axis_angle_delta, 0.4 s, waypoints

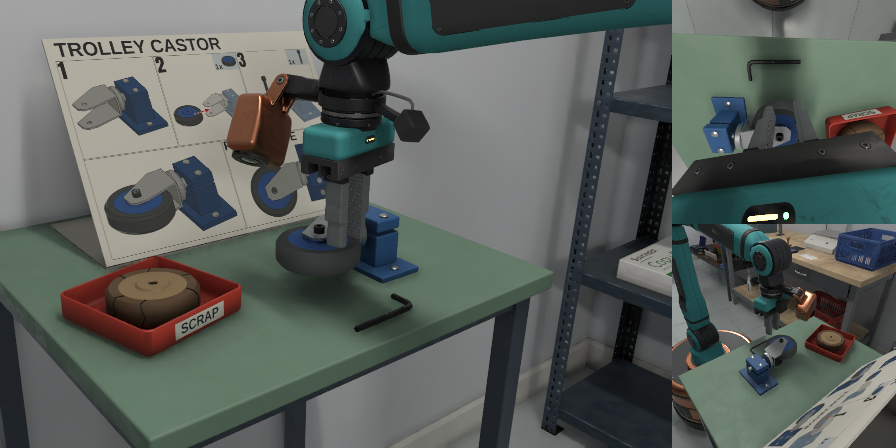R 504 294 943, 0 0 -100, -64 77 0, 26. Camera -197 516 1216, 90 -27 -34, -27 -96 4

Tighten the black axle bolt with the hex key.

position: -3.7 -1.3 -1.2; rotation: 0.00 0.00 1.00 59.8
